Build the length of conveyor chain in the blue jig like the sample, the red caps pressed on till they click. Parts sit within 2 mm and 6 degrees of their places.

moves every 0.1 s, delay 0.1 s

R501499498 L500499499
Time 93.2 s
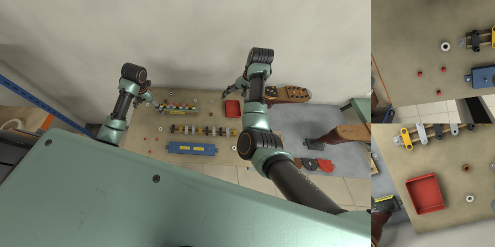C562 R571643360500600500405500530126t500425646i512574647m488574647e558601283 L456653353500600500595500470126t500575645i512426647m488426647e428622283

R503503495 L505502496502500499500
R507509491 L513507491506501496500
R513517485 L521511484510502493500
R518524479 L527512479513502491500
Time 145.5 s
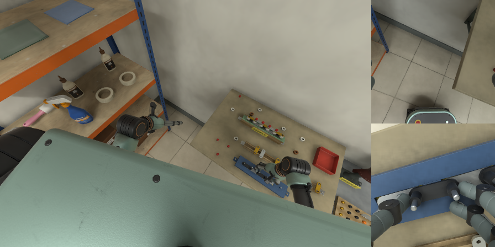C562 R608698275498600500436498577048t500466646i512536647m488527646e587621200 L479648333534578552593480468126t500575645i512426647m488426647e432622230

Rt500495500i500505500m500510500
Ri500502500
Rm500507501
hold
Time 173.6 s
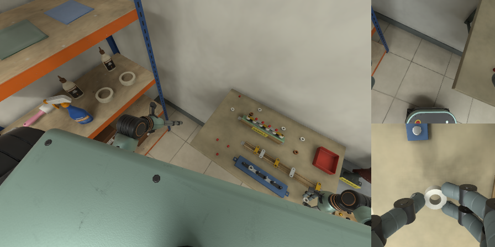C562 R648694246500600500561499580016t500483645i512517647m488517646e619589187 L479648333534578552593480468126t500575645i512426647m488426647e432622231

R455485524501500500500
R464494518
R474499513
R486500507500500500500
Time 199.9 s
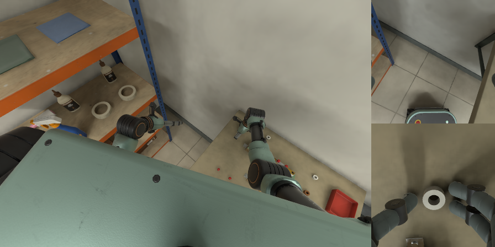C562 R587703336500600500568500574034t500474645i512525647m488525647e568617263 L479648333535578552593480468126t500575645i512426647m488426647e433622230

Ri500495500m500494500
Rt500505500i500495500m500494500
Rt500505500i500495500m500495500
Rt500505500i500495500m500494500
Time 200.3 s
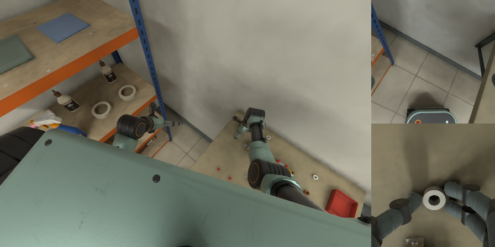C562 R587703336500600500568500574021t500480645i512519647m488519647e568617263 L479648333535578552593480468126t500575645i512426647m488426647e433622230

Rt500505500i500495500m500494500
Rt500501500i500499500m500499500
Rt500504498i500497498m500497498
Rt500507497i500495498m500494498
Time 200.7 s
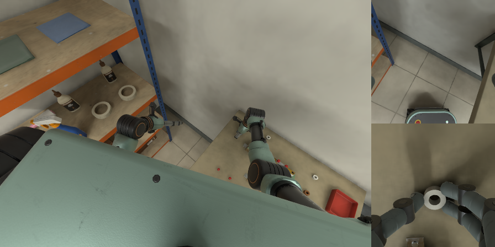C562 R587702336500600500568499574018t500482646i512516647m488517647e568617263 L479648333535578552593480468126t500575645i512426647m488426647e433622230

Rm500494498
hold
hold
R500489499
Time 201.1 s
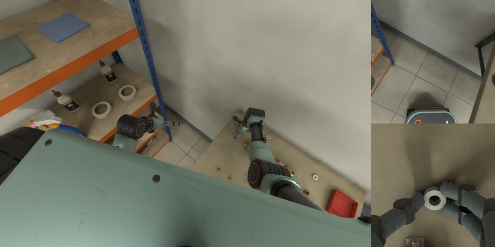C562 R587703336500600500568500574016t500483645i512515647m488517647e568617263 L479648333535578552593480468126t500575645i512426647m488426647e433622230

R500478499
R500466499t500506498i500496499
R500459499t500505499i500497499m500496499
R500456499
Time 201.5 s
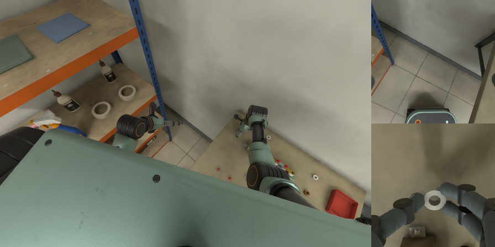C562 R587693335500600501568500574016t500483645i512516647m488517647e566619259 L479648333535578552593480468126t500575645i512426647m488426647e432622230

R500456500t500506498i500496499m500495498
R500464499m500494498
R500474499t500507497
R500485499t500506498m500495499
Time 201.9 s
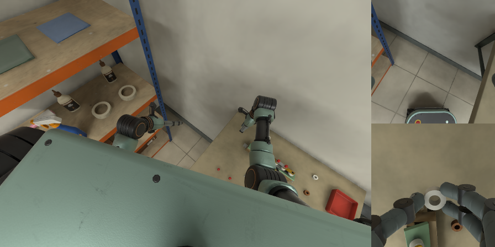C562 R587677336500600501568499574016t500483646i512516647m488517647e565620259 L479648333535578552593480468126t500575645i512426647m488426647e433622230

hold
Rt500505498m500495498
Rt500504498m500495498
B500500499
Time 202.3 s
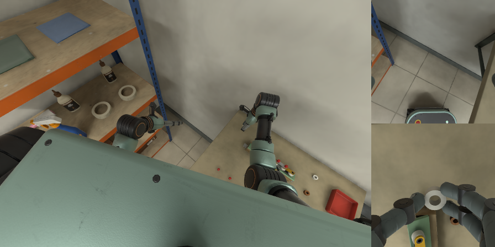C562 R587675336500600500568500574016t500483645i512516647m488517647e565620259 L479648333535578552593480468126t500575645i512426647m488426647e433622230

Ri500497499 B496501491
Rm500496499 B489503477
B481505460
B475506447
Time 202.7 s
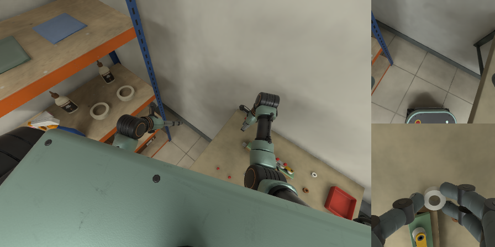C562 R587675335500600500568500574017t500482645i512515647m488517647e565620257 L479648332534578552593480469126t500575645i512426647m488426647e432622228

B470508435
B467509429
R500499499 B467510427
B467510427
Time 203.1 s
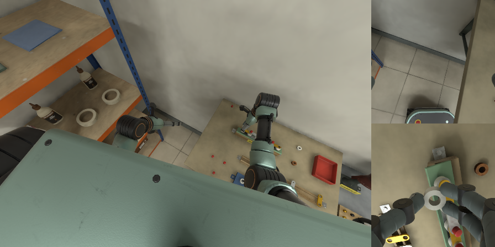C562 R587675335500600500568500574017t500482645i512516647m488517647e564620259 L479648332534578552593480468126t500575645i512426647m488426647e432622230

B471508436
B476506446
B483505461
B490503477
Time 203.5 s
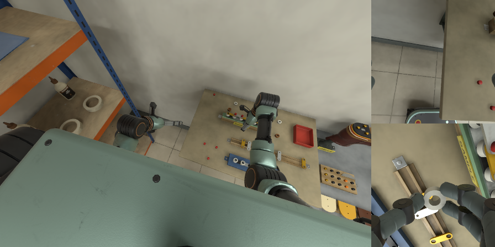C562 R587675336500600500568500574017t500482645i512516647m488517647e566620260 L480648333534578552593480468126t500575645i512426647m488426647e433622231

hold
hold
hold
hold
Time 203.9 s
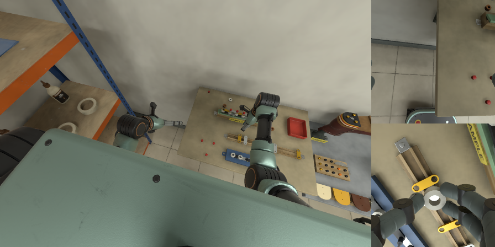C562 R587675336500600500568500574017t500482645i512516647m488517647e565620259 L479648333535578552593480469126t500575645i512426647m488426647e433622230

hold
hold
hold
hold
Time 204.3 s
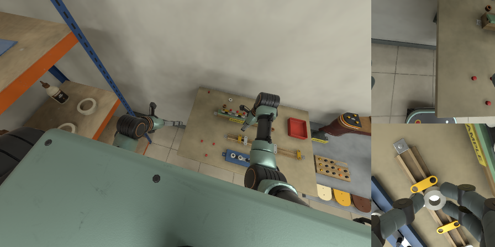C562 R587675336500600500568500574017t500482645i512516647m488517647e565620259 L479648333535578552593480468126t500575645i512426647m488426647e433622230

hold
R503501488500497500500
R505503474500493500500
R508506459500489500500
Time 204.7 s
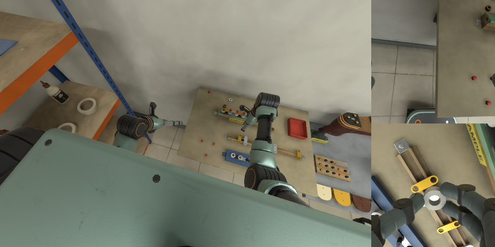C562 R588675332500600500566500575017t500482645i512516647m488517647e565622254 L479648332535578552593480469126t500575645i512426647m488426647e433622229

R510509450501486500500
R512514445500485499500
R512518445500485499500
R511520448500485500500
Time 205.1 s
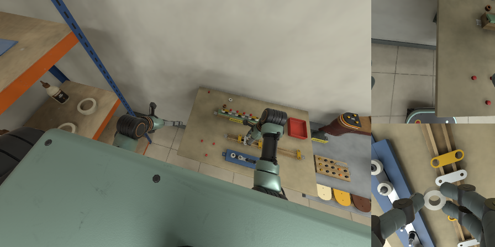C562 R591679316501600501552499585017t500482645i512516647m488517647e567627240 L479648333535578552593480468126t500575645i512426647m488426647e432622230

R510521452500485500500
R507518463500488500500
R505514472500492500500
R502506487500496500500
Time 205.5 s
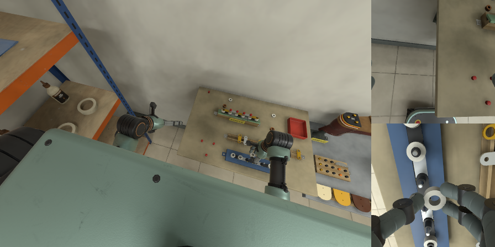C562 R595688297501600501534499594017t500482645i512516647m488517647e571628220 L479648333535578552593480468126t500575645i512426647m488426647e432622230

R501502495
hold
hold
R495500500505500499500
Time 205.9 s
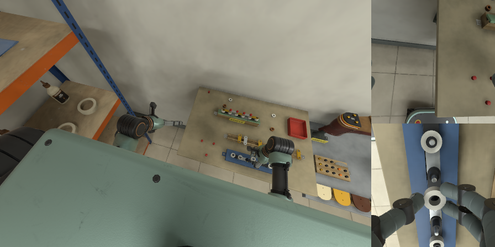C562 R596689294501600501531499595017t500482645i512516647m488517647e572628217 L479648333534578552593480468126t500575645i512426647m488426647e433622230

R491500500509500497500
R488501498511500497500
R489501499511500497500
R493503499
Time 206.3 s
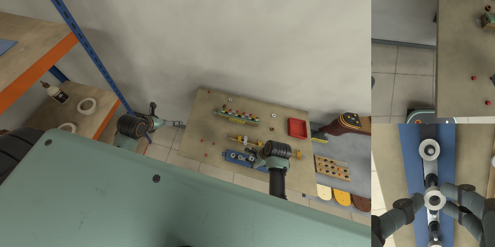C562 R592690294504599513530487594017t500482645i512516647m488517647e567627209 L479648333534578552593480468126t500575645i512426647m488426647e433622230

R497505500503500499500
R500508500
R501509499
R501507499
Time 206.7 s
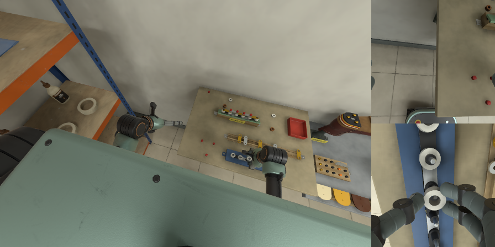C562 R591693294506598517530482594017t500482645i512516647m488517647e565627208 L479648333535578552593480468126t500575645i512426647m488426647e433622230

R500504500
R500502501499500501500
R500501502498500501500
R501501503492500502500
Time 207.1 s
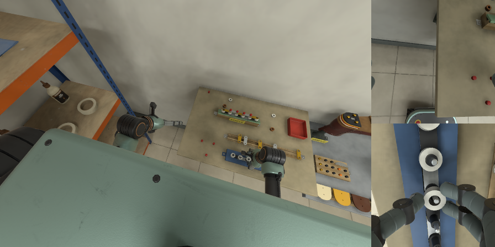C562 R591694295505598517530482594017t500482645i512516647m488517647e566627209 L479648333535578552593480468126t500575645i512426647m488426647e433622230

R501502503487500504500
R501501502490500503500
hold
hold
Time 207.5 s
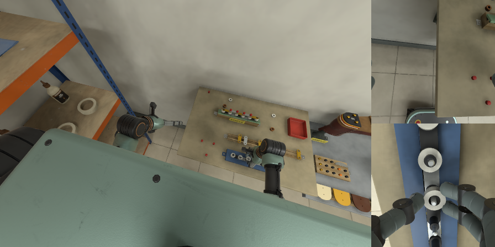C562 R592695295501600504531496595017t500482645i512515647m488517647e567628217 L479648333534578552593480469126t500575645i512426647m488426647e433622230

hold
hold
hold
R499503500
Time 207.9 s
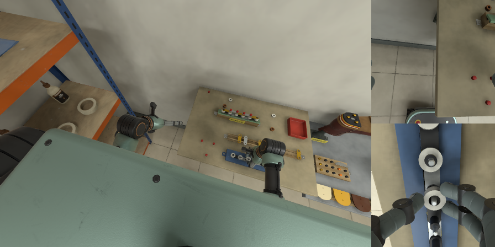C562 R592695295501600504531496595017t500482645i512515647m488517647e567628218 L479648333535578552593480468126t500575645i512426647m488426647e433622230

R499506499
R500506499
R500504499t500503500m500497499
Rt500501500i500499500m500499500
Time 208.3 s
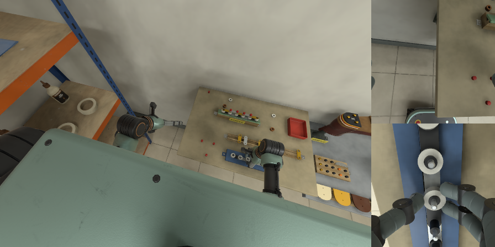C562 R592698295501600504531496595017t500482645i512515647m488517647e567628218 L479648333535578552593480468126t500575645i512426647m488426647e433622230

Rt500499500i500501500m500501500
Rt500498500i500502500m500502500
Rt500497500i500504500m500504500
Rt500496500i500505500m500505500
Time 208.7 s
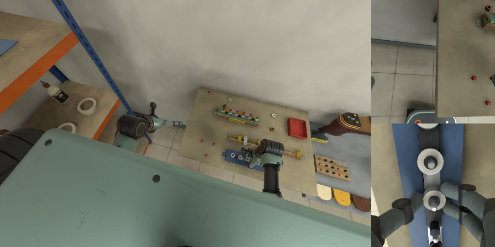C562 R592698295501600504531496595020t500480646i512517647m488518647e567628218 L479648333535578552593480468126t500575645i512426647m488426647e433622230

Rt500496500i500507500m500505500
Rt500497500
Rt500498500
hold
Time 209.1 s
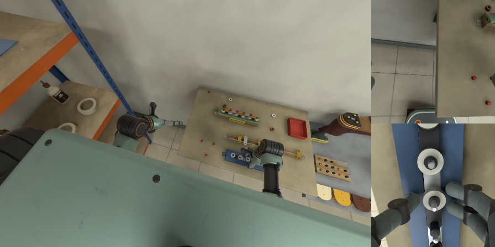C562 R592698295501600504531496595029t500476646i512523647m488523647e567628218 L479648333534578552593480468126t500575645i512426647m488426647e433622230

Rt500499500
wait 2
R499493499
R499487499
R500482499
R503479500
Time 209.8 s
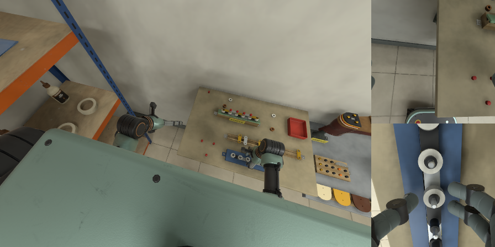C562 R592695295501600504531496595032t500475646i512524647m488524647e567628217 L479648333534578552593480468126t500575645i512426647m488426647e433622230

R516479506
R531482513
R544489519
R550496522
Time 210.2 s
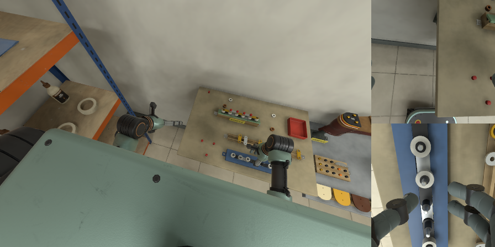C562 R600687299501600504531496595032t500475646i512524647m488524647e578627222 L480648333535578552593480468126t500575645i512426647m488426647e433622230

R552503523
R550508522
R546513520500500500500
R543515519
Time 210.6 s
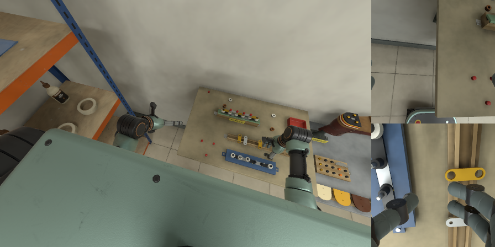C562 R618689307501600503531496595032t500475646i512524647m488524647e588623231 L479648333534578552593480468126t500575645i512426647m488426647e432622230

R536514515
R525510510
R514506505
hold
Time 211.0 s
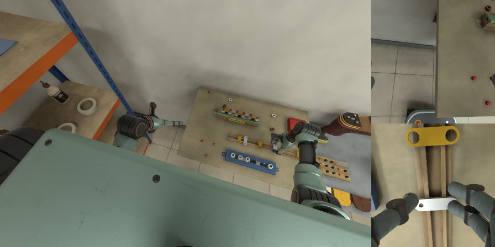C562 R634695313500600503531497595032t500475646i512524647m488524647e596617244 L479648333534578552593480468126t500575645i512426647m488426647e432622230

R499499499
hold
hold
hold
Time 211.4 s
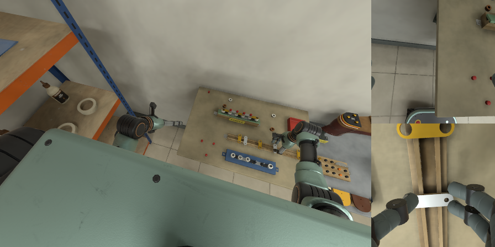C562 R635695314501600504531496595032t500475646i512524647m488524647e596617245 L479648333534578552593480468126t500575645i512426647m488426647e432622230

R499499500
hold
R499499500
hold
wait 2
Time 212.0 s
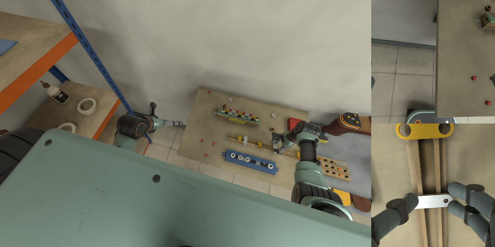C562 R635695314501600504531496595032t500475646i512524647m488524647e596617245 L479648333534578552593480468126t500575645i512426647m488426647e432622230

B503498502
B511493506
R500499500 B523485513
B535477520
B546470526
